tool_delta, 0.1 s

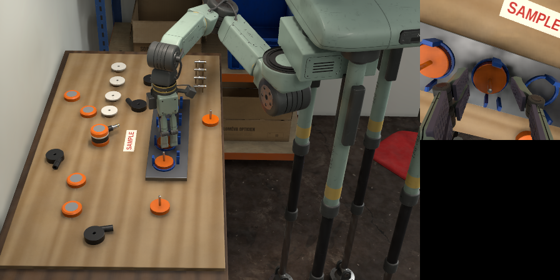R -100 1068 1409, 0 100 0, -31 0 95, 59. Base. Camera 1932, 1 61 79, 100 -2 0

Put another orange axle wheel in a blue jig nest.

R504489462500500500500 B500500500
